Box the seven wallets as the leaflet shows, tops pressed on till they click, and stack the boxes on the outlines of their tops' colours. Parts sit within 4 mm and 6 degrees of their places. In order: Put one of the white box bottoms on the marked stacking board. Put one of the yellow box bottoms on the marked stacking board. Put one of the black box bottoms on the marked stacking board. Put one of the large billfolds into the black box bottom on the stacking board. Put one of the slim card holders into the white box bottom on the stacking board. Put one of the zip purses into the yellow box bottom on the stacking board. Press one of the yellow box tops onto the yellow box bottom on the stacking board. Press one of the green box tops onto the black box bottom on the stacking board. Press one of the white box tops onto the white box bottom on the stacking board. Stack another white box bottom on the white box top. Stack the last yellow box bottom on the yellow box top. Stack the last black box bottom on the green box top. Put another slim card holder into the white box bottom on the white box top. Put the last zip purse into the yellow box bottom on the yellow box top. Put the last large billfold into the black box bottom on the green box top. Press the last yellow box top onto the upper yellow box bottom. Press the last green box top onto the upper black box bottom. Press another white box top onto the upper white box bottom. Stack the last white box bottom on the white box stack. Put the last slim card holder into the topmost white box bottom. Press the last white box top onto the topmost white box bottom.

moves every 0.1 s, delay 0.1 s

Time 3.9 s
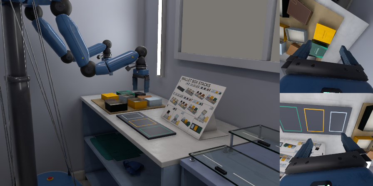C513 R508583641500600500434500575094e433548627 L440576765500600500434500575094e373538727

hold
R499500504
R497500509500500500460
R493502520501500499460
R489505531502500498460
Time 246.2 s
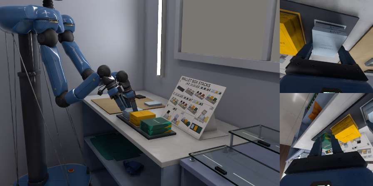C513 R486600599548588493516500599032e395593624 L496617653528595514454500589083e418569696

hold
hold
hold
hold
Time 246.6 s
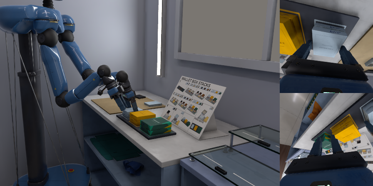C513 R486600600548588493516500599032e395593624 L496617653528595514454500589093e419569696

L499494500
L499486501
L499475505500501500500
L499469512500503500500
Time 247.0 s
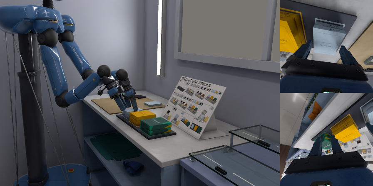C513 R486600600548588493516500599032e395593624 L495613654528595514454500589093e419569696

L497477527500508499500
L495490542501514499500
L494499547501517499500
L494503544501517498500
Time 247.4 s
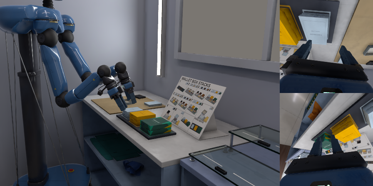C513 R486600599548588493515500599032e395593624 L494605667531595510468500595093e415575703

L495505539501517498500
L495504536501518499500
L495503534501518498500
L495504533500518498500
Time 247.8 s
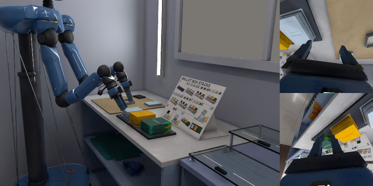C513 R486600600548588493515500599032e395593624 L491606684535594502495500600093e407584716

L495504533500517499500
L496503532500517498500
L496503531500518498500
L495504532500518499500
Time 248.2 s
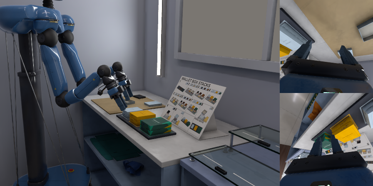C513 R486600600548588493515500599032e395593624 L488608698537593491522500598093e400589726

L495503532500517498500
L495503533499517498500
L494503534499518499500
L493504536500518499500
